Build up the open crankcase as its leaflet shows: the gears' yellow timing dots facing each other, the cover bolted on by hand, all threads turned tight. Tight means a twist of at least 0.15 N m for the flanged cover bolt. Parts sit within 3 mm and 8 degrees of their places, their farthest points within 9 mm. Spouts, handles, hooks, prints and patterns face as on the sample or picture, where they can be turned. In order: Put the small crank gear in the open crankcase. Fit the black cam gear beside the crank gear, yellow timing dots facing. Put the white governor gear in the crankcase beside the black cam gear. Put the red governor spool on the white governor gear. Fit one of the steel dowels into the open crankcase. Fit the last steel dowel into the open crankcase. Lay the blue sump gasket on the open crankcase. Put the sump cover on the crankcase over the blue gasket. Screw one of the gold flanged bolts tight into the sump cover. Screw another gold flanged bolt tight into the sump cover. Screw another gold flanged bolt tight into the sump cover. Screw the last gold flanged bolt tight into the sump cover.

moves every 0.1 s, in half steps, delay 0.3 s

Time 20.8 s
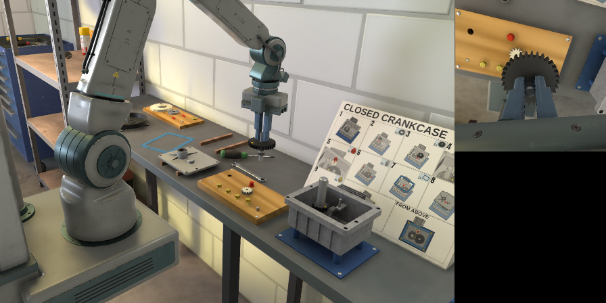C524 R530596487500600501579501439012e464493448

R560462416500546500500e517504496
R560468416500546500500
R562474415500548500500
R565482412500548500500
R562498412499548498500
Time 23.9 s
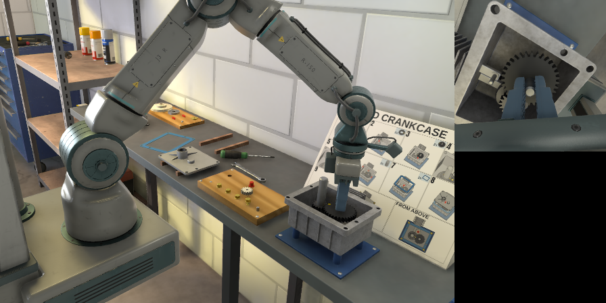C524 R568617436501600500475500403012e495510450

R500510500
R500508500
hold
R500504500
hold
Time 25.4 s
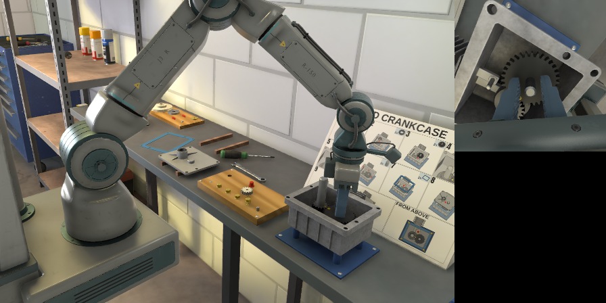C524 R568620436501600500475500403025e496511450

R500440500
R500446500
R499464498e487492503
R500482500
hold
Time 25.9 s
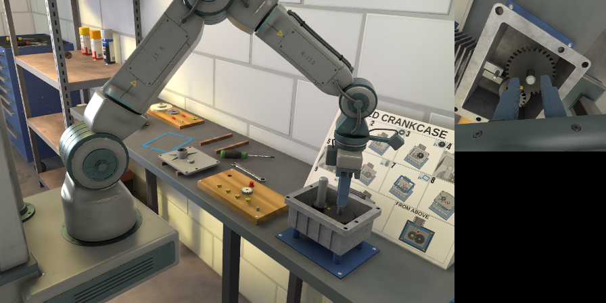C524 R568609436501600500475500403025e492507448

hold
hold
R500490503500496500523
R497476505500492500500
R484462518500486500500
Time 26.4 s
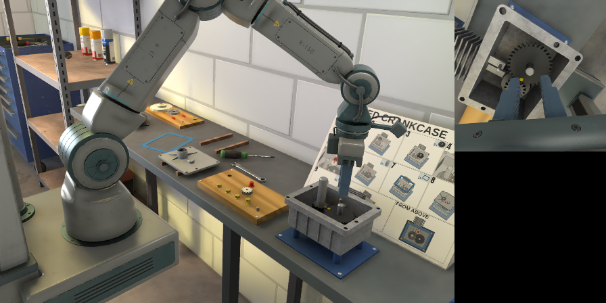C524 R568606436501600500475500403025e491506449

R470458536500480500500
R452474558500472500500
R439496574498468501500
R434516581500468503500
R434526581501468502500
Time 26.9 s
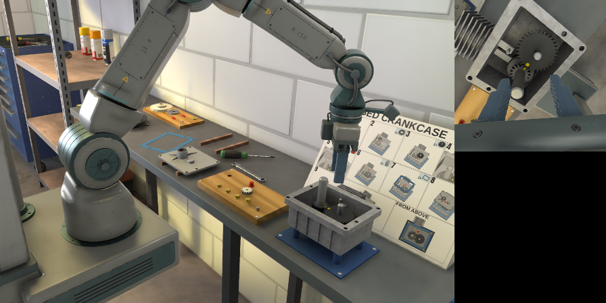C524 R562598443501600500490500400048e482501448

R435536578500468500500
R433542576500468500500
R436546576500468500500
R439550574501466502500
R439554571501466502500
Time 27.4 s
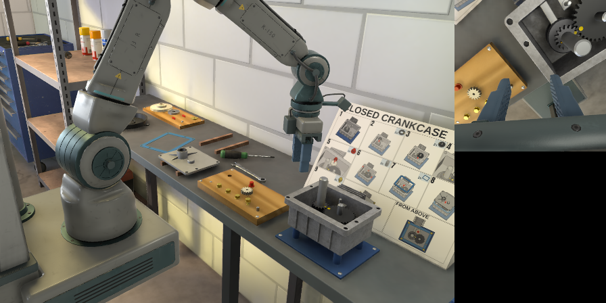C524 R544606464500600500520500402048e472497452

R441556570500468500500
R442558568500468500500
R444562567500468500500
R450562559500470500500
R457560549501474502500
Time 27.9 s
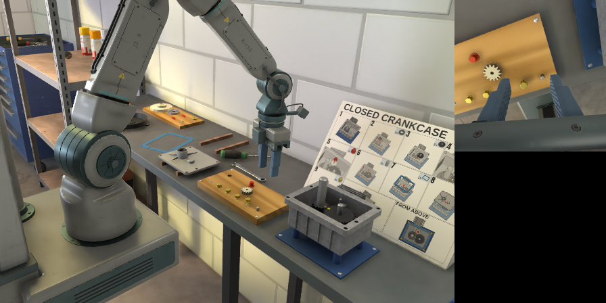C524 R528620483500600500549500413048e470499459

R474546532501480502500
R487532516500488500500e506516523
Re500508513
R498504501
hold
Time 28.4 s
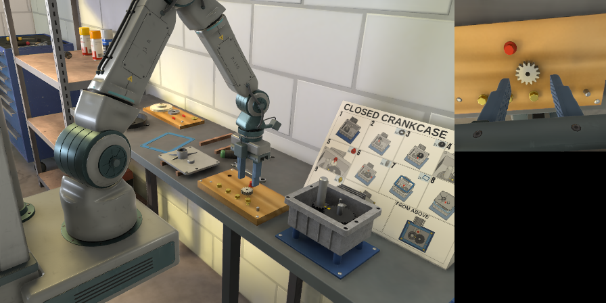C524 R519634494500600499566500425048e473505468

hold
R500506500
R500514500502500499500
R500522500
R500526500
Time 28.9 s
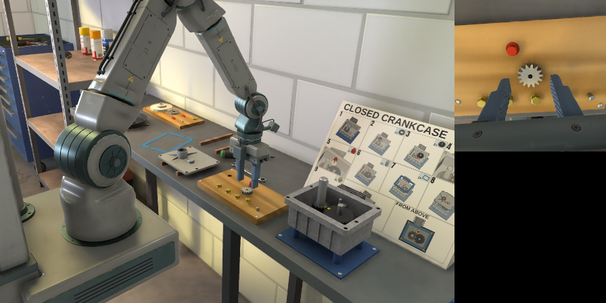C524 R518635494500600500566500425048e473505468

R500524500
R500518500
R500508500
hold
hold
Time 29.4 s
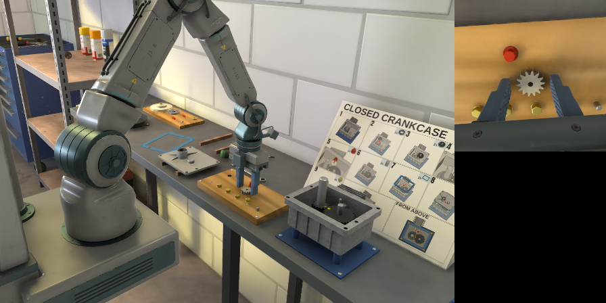C524 R519641494500600500566500425048e476508470

R502500499500498500480
hold
R500500500
hold
hold
R500500500500500500492
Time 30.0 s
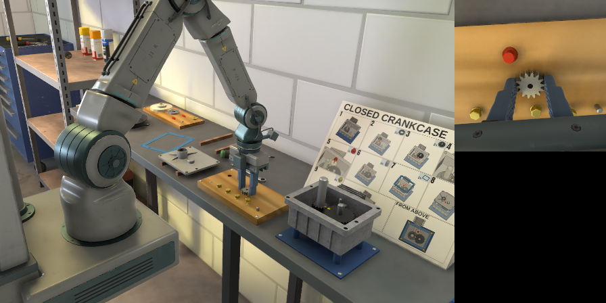C524 R519641494500600500567500425033e476508470

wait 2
R500488500
R503476497
R514460486500498500500
R528448474500494500500
R545438460501490502500
R557436450500488500500
R563436445500488500500
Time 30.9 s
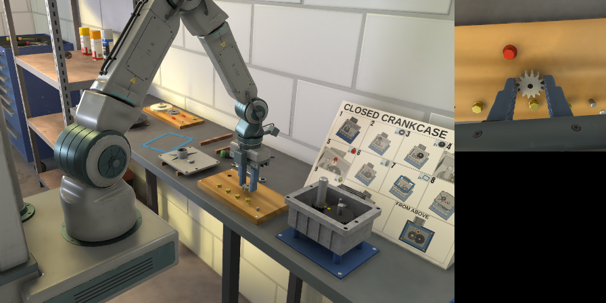C524 R521635492500600500567500426033e474504466

R565436444500488500500
R566440442500488500500
R568442441500488500500
R570446440500488500500
R571448438500488500500
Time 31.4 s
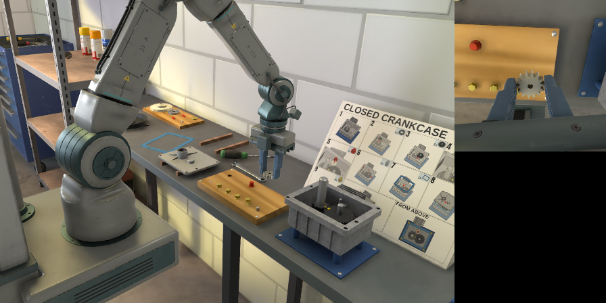C524 R536618479500600501575501434033e476499453

R571454436499488498500
R574458436499488498500e528510484
R576468435500488500500e538516487
R574484436500488500500
R562510446500490500500
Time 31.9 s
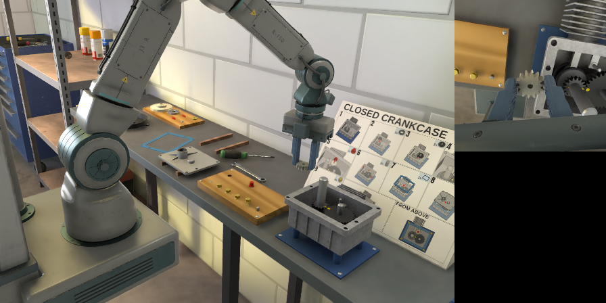C524 R555604462500600501582500443033e482500446

R545534460500492500500
R526554478499494498500
R511564491499496498500
R502554499
R500536500
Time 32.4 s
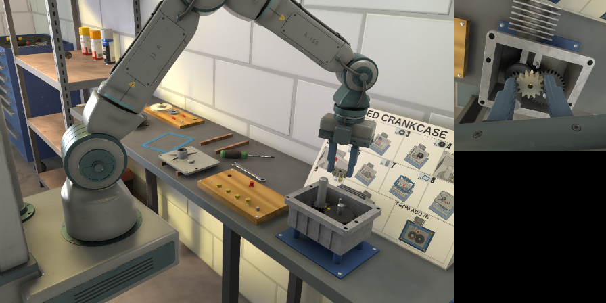C524 R571605448499600501587501451033e494507443

R497518500
hold
hold
hold
hold
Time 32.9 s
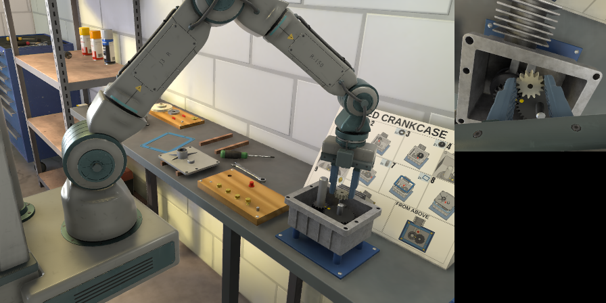C524 R571616448500600500588500452033e497510444

R502504499500498500500
R502508499
R500510500
R500510500
R500510500
R500512500
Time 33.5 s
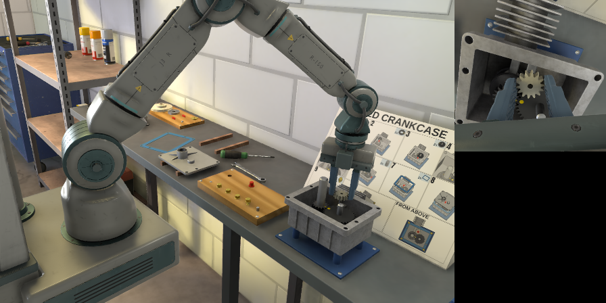C524 R571617448500600500588500453033e498510444

R500514500
R500516500
R500510500
R500510500
R500512500
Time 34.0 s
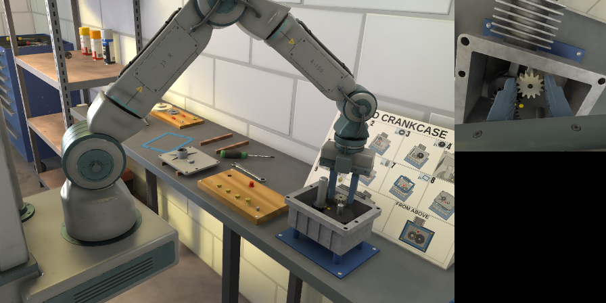C524 R571620448500600500588500452033e499511444

R500510500
R500510500
R500508500
R500506500
hold
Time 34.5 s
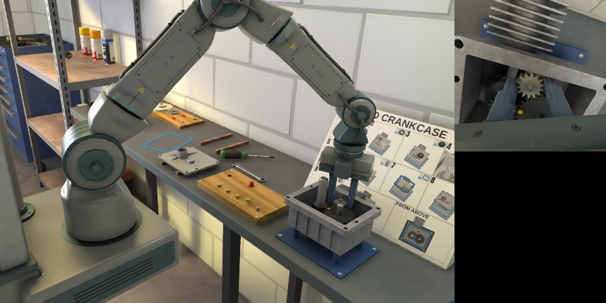C524 R571622448500600500588500452033e500512445

hold
R500504500
R500502500500500500510
R500500500500500500505
R500498500
R500486500
R500472500
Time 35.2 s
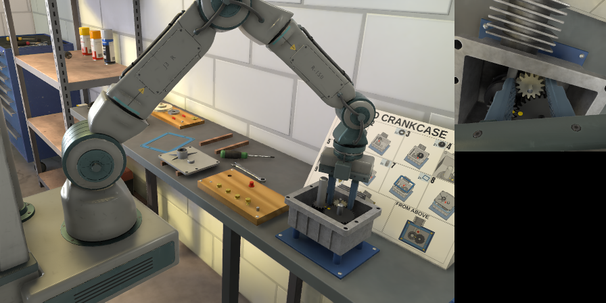C524 R571623448500600500588500452043e500512445

R500448500
R500434500
R500442500
R500460500
R500482500
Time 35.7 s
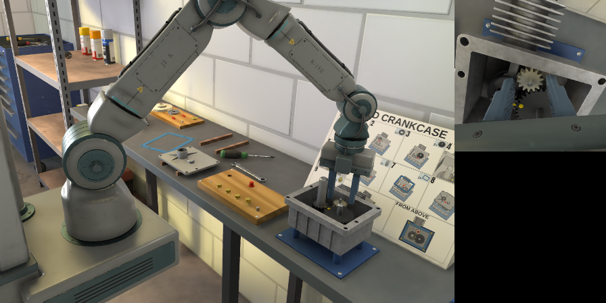C524 R571615448500600500588500452038e496509444

R500494500
hold
hold
R495492507500502500488
R487486516
R468490537500502500500
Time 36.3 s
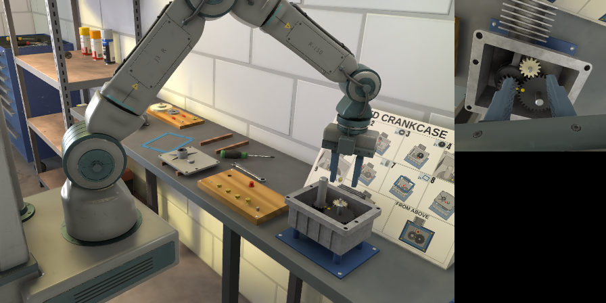C524 R571608448500600500588500452038e494507443

R451500556500504500500
R438510572500506500500
R432518577500506500500
R432526577500506500500e464490535
R433530579500506500500e468496537
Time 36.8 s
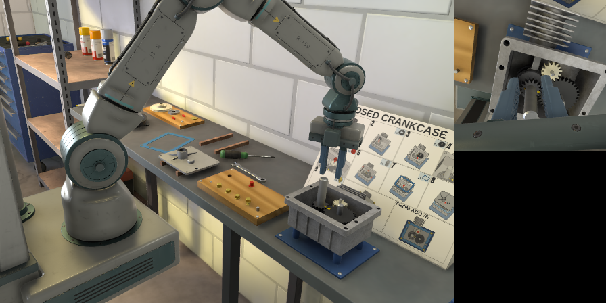C524 R562607459500600500586500449026e487503446

R433532579501508502500e471498534
R433534576501508502500
R435538575500506500500
R433540576500506500500
R435542575500506500500
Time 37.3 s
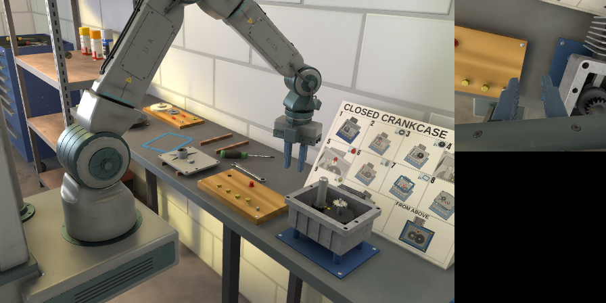C524 R544615480500600501583500444026e479502455

R437546571500506500500
R444548564500506500500
R452548555501506502500
R470540536
R484530518500502500500
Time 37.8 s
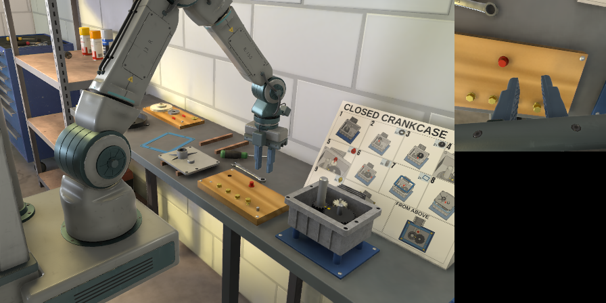C524 R527627499500600500580500439026e474505467

hold
R498504501
hold
R502500499
hold
